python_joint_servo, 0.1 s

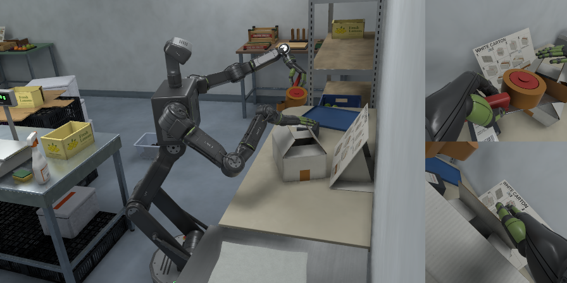R joints 51 17 -46 103 24 -75 31, 570 2 1002, 28 13 -95, 86 40 31, 30, tips 55 104 74, 27 143 96, 5 153 102, -18 145 98, -40 123 85. L joints 87 46 -55 48 103 -88 -12, 598 339 1129, -21 -43 -88, -91 43 0, 15, tips 15 -30 124, 19 -62 126, 4 -60 126, -12 -53 121, -27 -56 108. Torso joints 436. Base. Camera 447 -1816 1845, -13 90 -42, 99 11 -9
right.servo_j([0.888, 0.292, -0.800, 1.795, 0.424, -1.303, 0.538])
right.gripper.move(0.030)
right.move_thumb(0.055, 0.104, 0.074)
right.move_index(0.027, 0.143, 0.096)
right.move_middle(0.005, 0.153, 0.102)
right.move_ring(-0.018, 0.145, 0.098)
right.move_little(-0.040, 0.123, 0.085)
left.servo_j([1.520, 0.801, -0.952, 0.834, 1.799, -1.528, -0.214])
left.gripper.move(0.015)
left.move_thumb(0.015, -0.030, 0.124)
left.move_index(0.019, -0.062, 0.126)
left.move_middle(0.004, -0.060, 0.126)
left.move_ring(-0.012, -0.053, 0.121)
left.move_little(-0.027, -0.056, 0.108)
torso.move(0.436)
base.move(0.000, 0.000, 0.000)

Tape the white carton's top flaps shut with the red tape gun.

right.servo_j([0.885, 0.296, -0.797, 1.797, 0.427, -1.300, 0.537])
right.move_thumb(0.056, 0.104, 0.074)
right.move_index(0.027, 0.144, 0.096)
right.move_ring(-0.018, 0.145, 0.097)
left.servo_j([1.521, 0.800, -0.950, 0.834, 1.803, -1.529, -0.210])
left.gripper.move(0.001)
left.move_thumb(0.016, -0.069, 0.106)
left.move_index(0.020, -0.037, 0.115)
left.move_middle(0.005, -0.048, 0.119)
left.move_ring(-0.012, -0.048, 0.118)
base.move(0.000, 0.005, 0.006)
